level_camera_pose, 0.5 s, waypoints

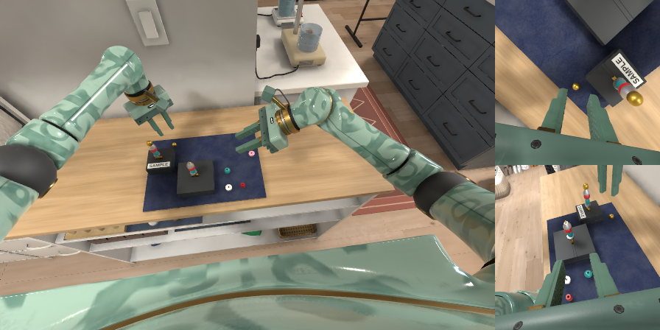R -17 442 336, -82 57 -3, -5 -2 100, 34. L -257 497 433, 11 99 -1, -76 8 -65, 28. Base. Camera 621, 0 86 52, 100 0 0
R496611334418557497495498600034 L436624358511599499424508435028 B500500500

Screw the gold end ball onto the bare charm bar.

R496610334 L434645362499600499409499459028
